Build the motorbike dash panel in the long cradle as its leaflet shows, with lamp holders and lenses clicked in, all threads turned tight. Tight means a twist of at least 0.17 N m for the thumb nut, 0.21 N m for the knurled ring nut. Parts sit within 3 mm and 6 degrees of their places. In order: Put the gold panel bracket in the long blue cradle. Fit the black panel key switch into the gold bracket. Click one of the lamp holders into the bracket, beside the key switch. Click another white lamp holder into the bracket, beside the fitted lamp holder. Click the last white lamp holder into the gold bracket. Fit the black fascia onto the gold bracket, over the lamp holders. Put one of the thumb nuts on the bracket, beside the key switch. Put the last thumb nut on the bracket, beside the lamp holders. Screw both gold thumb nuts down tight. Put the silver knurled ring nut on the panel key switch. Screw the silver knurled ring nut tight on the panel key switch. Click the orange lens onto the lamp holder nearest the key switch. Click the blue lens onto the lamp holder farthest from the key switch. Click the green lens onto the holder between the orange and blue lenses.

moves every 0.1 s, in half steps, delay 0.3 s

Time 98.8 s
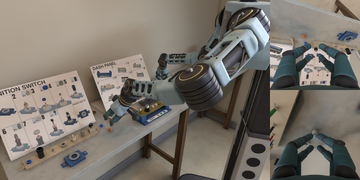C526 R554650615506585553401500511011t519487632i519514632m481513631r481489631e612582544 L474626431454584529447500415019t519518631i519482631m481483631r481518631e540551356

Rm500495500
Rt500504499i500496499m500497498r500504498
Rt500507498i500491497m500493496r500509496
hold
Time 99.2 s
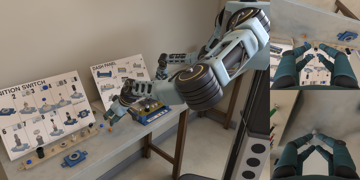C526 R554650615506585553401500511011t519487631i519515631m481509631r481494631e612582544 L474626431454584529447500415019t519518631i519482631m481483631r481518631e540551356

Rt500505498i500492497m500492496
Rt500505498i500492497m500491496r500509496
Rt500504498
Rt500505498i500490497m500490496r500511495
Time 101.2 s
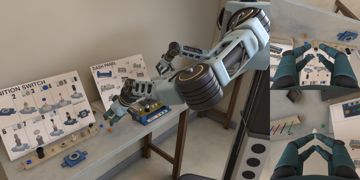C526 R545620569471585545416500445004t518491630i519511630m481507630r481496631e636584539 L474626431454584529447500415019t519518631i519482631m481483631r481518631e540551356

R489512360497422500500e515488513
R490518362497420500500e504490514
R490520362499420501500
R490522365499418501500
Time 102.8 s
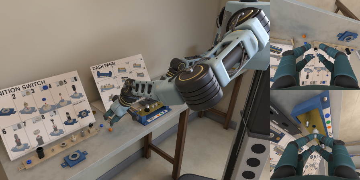C526 R534636502451585479540500408003t518491630i519511630m481507630r481496631e630582546 L474626431454584529447500415019t519518631i519482631m481483631r481518631e540551356

hold
R503500500i499493497
R500506503
R500514506499498501500
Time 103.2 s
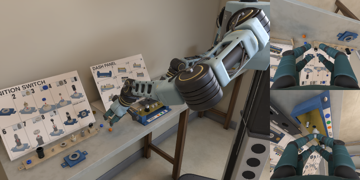C526 R534636502451585479540500408005t518490630i519511630m481507631r481496631e630582546 L474626431454584529447500415019t519518631i519482631m481483631r481518631e540551356

R500514506
hold
hold
hold
hold
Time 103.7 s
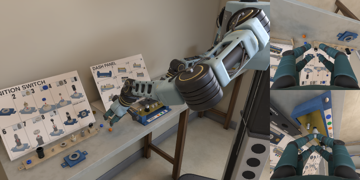C526 R534638503451584478540500409005t518490630i519511630m481507631r481496631e630581546 L474626430454584529447500415019t519518631i519482631m481483631r481518631e540551356

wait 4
R500502500500500503500
hold
R501504499
R501504499
R501506499
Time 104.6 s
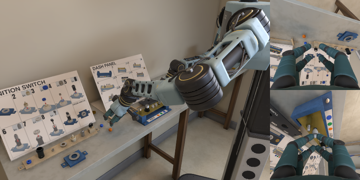C526 R534638503451584478541500409005t518490630i519511630m481507631r481496631e630581546 L474626431454584529447500415019t519518631i519482631m481483631r481518631e540551356

R501506501
R501508501
R504508501
R503508500t501506498i499491497m500489496r500511495
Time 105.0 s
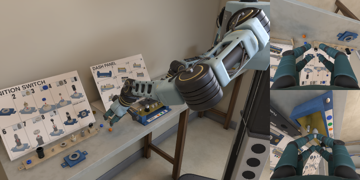C526 R534639503450584478541500409005t518490630i519511630m481507631r481496631e630582546 L474626430454584529447500415019t519518631i519482631m481483631r481518631e540551356

Rt501507497i499490496m500487494r500512494 L501500501
Rt501508497i499488495m500486493r500514493
Rt500509496i499486494m500484492r500516491
Rt500510496i499484493m500482491r500518490
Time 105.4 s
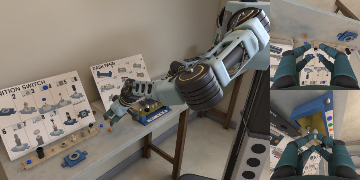C526 R534640503450584478541501409004t518490630i519511630m481507631r481496631e630582546 L474626430454584529447500415019t519518631i519482631m481483631r481518631e540551356

Rt500511495i499483492m500482490
Ri499483492
Ri499483492
hold
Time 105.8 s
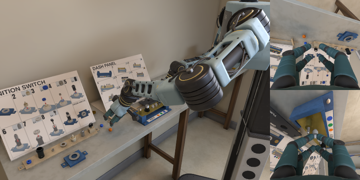C526 R534640503450584478541501409004t518491630i519511630m481507631r481496631e630582546 L474626431454584529447500415019t519518631i519482631m481483631r481518631e540551357

hold
R501512501
R500518500
R501522499
R501526501i499483493
R501526501
R501522501
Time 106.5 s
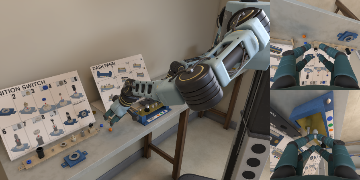C526 R534641503450584478541501409003t518491630i519510630m481506630r481496631e630582545 L474626430454584529447500415019t519518631i519482631m481483631r481518631e540551357

hold
hold
hold
hold
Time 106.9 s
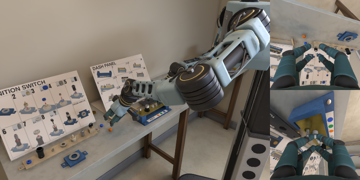C526 R534642503450584478541501409003t518491630i519510629m481506630r481496631e630582545 L474626430454584529447500415019t519518631i519482631m481483631r481518631e540551357

hold
R501508501t500506498i500492497m500491496r500510496
R503498500t501500500i500499500m500499500r500499500
R501496501t500498500i500502500m500502500r500498500
Rt500496500i500504500m500504500r500496500
Rt500493500i500508500m500509499r500489499
Rt500492501i500509501m500509500r500489500
R503498500t500496501i500506501
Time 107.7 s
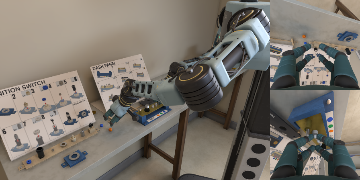C526 R533642503451584478541500409006t518489630i519512630m481508631r481494631e630582545 L474627431454584529447500415019t519518631i519482631m481483631r481518631e540551357

R503494500i500500501
R503478500
R503462500
R501464499
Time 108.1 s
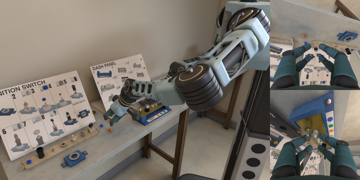C526 R534641503450584478541501409022t518482631i519520630m481516631r481484631e630582545 L474626431454584529447500415019t519518631i519482631m481483631r481518631e540551356

hold
hold
hold
hold
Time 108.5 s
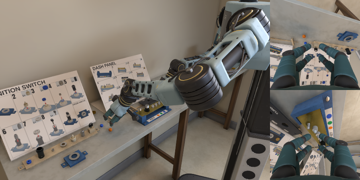C526 R534637503450584478541501409019t518482631i519518631m481518631r481482631e630581547 L474626431454584529447500415019t519518631i519482631m481483631r481518631e540551357

R502486510496510496500t500488500i500512500m500512500r500488500
R501472520488524489500t500477500i500523500m500523500r500477500
R500468527478550477500e497512479
R499474528469574466500m500514500e491524459
R499480531464594459500e484532443
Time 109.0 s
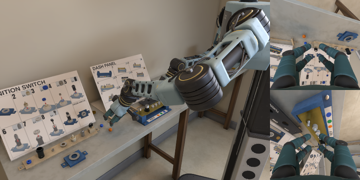C526 R533636503450584478540500408024t518480631i519520631m481520631r481480631e630581547 L474626431454584529447500415019t519518631i519482631m481483631r481518631e540551357

R498480536464604457500i500503500e474532439
R498480541467608456500e467530438
R497480543470610459500e459528438
R498482544474612460500e453524439
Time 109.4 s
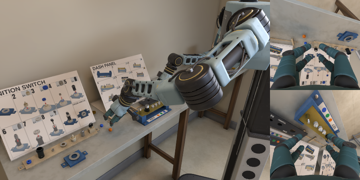C526 R533631508457589482502481402064t518460631i519540631m481540631r481460631e629584542 L474626431454584529447500415019t519518631i519482631m481483631r481518631e540551357

R498482544478614461500e447518439
R497480543482614463500
R497480543488616465500
R497480543493616466500
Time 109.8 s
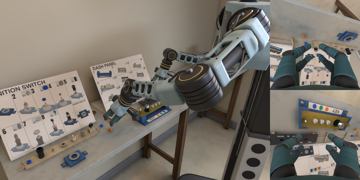C526 R533628514469594487445471421065t518460631i519541631m481540631r481460631e624589532 L474626431454584529447500415019t519518631i519482631m481483631r481518631e540551357

R497480543496616469500
R498482538500606473500
R499484534503594479500
R500488527505572483500
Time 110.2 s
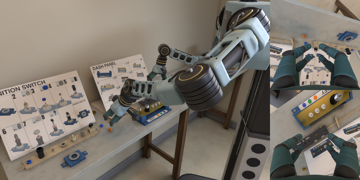C526 R532625523485599493402484486065t518459631i519541631m481541631r481459631e615590522 L474626431454584529447500415019t519518631i519482631m481483631r481518631e540551357

R501492520505552488500
R501496511503528494500
hold
hold
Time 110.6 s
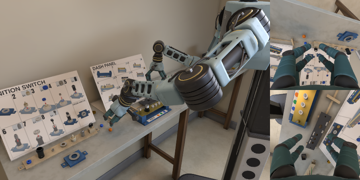C526 R532622529497600498409498542065t518459631i519541631m481541631r481459631e606590516 L474626431454584529447500415019t519518631i519482631m481483631r481518631e540551357

hold
hold
hold
hold
R503500503
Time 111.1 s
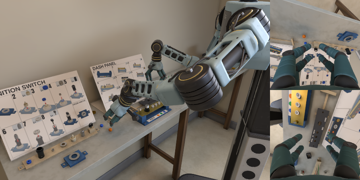C526 R532622530500600500415500553065t518459631i519541631m481541631r481459631e604589515 L474626430454584529447500415019t519518631i519482631m481483631r481518631e540551357

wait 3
B500501499
B501507495
B504517488
B507530479
